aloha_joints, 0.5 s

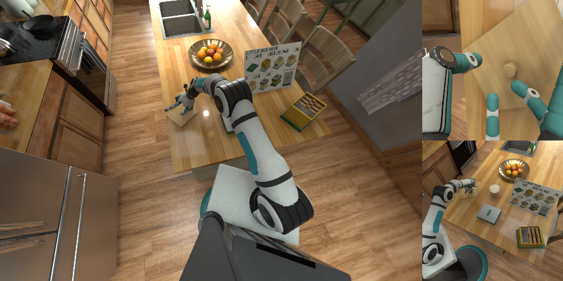R joints -42 66 65 45 43 122, 527 580 68, -14 52 -84, -42 -80 -43, 53, tips 0 -35 147, 112 -37 129, 21 28 146, -20 28 147, -112 -37 130. Torso joints 856. Base. Camera 2 207 859, 40 12 -91, 29 -96 0
[-0.727, 1.144, 1.129, 0.787, 0.757, 2.133, 0.34, 0.000, -0.035, 0.147, 0.112, -0.037, 0.129, 0.021, 0.028, 0.146, -0.020, 0.028, 0.147, -0.112, -0.037, 0.130, 0.856, 0.000, 0.000, 0.000]

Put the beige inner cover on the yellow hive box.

[-0.841, 1.300, 0.744, 0.174, 1.056, 2.313, 0.34, 0.000, -0.035, 0.147, 0.113, -0.037, 0.129, 0.021, 0.028, 0.146, -0.021, 0.028, 0.147, -0.113, -0.037, 0.129, 0.856, 0.000, 0.000, 0.000]
